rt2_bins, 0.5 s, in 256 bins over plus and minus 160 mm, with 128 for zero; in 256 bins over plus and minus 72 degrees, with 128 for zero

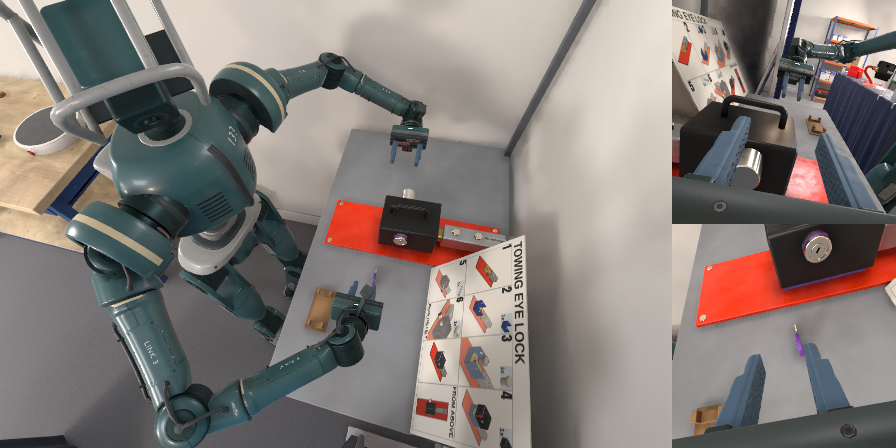R 443 -21 111, -13 79 -60, 99 16 0, 35. L 416 367 177, 17 -99 0, -99 -17 0, 58. Base. Camera 547 -286 893, -27 45 -85, 91 41 -7

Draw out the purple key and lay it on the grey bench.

1 128 128 128 128 128 128 174 128 128 128 128 128 128 120 128 128 128
